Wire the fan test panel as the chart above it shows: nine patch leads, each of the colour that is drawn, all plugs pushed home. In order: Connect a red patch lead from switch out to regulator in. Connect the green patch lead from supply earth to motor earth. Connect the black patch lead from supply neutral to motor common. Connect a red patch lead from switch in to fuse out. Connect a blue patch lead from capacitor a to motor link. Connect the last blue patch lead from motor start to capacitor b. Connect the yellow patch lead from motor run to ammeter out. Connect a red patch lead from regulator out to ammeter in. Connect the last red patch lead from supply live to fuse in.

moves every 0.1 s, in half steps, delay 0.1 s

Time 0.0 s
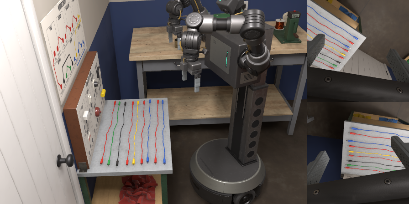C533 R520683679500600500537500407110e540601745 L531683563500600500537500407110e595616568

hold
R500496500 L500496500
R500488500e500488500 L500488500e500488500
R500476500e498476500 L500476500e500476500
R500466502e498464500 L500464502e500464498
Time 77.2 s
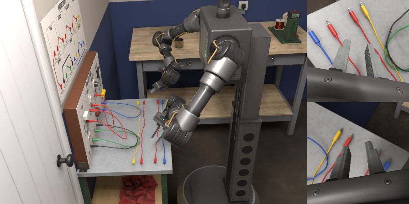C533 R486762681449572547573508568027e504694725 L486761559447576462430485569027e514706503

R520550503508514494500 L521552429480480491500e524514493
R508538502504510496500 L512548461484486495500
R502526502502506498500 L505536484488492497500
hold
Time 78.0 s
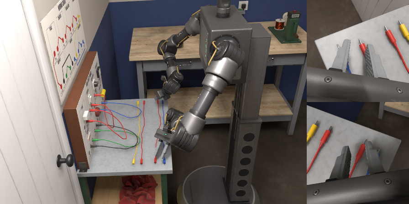C533 R491773682458571557581500559027e510705720 L491773543459571443419500558027e520709502

B486500499
B475500499
B474500499
B484500499
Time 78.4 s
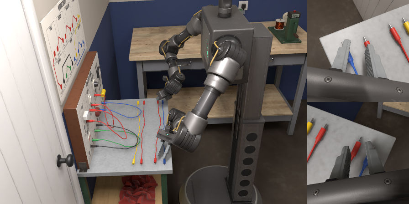C533 R496774682459571557581500559027e516705720 L495774543459571443419501559027e525709502

hold
hold
hold
hold
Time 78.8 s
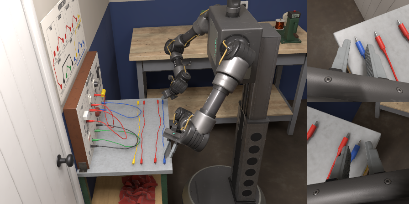C533 R501773682458571557581500559027e520704720 L500773544459571443419500559027e529709502

hold
hold
hold
hold
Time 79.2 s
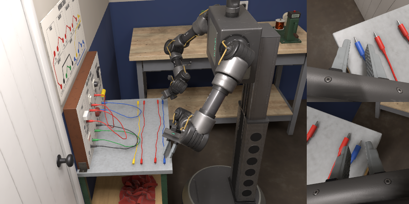C533 R502773682458571557581501559027e520705720 L501773543458571443419500559027e529709502

hold
hold
R496508496500506500500 L496506502500494500500
R488518493500512500500 L488516503500488500500
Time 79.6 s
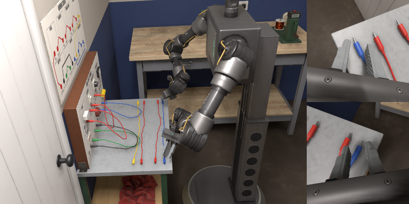C533 R501773682458571557581500559027e520705720 L500773543459571443419500559027e529709502

R486522493500512500500 L486524503500486500500
R488522495500510500500 L488524501500488500500
R494520496500506500500 L494520502500492502500
R498518498500504500500 L498518502
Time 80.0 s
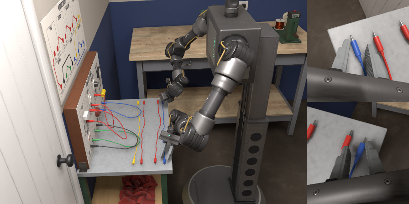C533 R498778681463571560586500552027e522709717 L497778544464571439414501551027e530713506

R500514500 L500514500
R500508500 L500508500
R500504500
R500502500 L500502500
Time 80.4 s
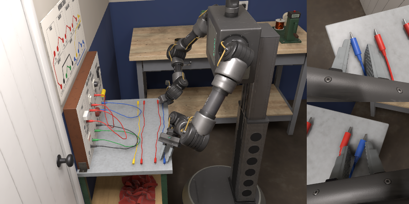C533 R498781681465571561586500550027e524711715 L497781544464570439413500550027e531714507

hold
R500500500500500500473 L500500500500500500473
hold
hold
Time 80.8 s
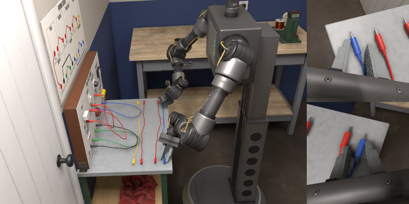C533 R498781681465571561586500550026e524711715 L497781544464570439413500550027e531714508

hold
hold
hold
hold
